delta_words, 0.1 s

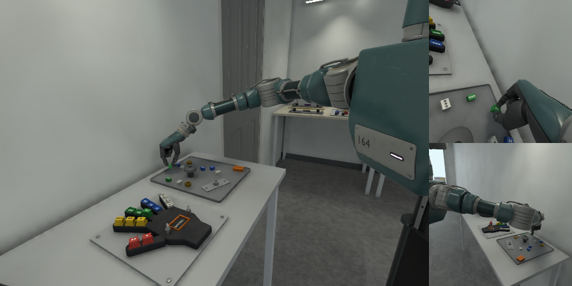R -201 352 812, -8 100 -2, -98 -8 -18, 2, tips 15 33 124, 16 58 126, 6 44 70, -10 40 62, -21 40 56. Base. Camera 407, -1 31 95, 100 3 0

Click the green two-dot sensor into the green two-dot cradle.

R left 5 up 25 near 46 ccw 9 close 2t501511497i501490497m500500498r500500498l500500499 B500500500
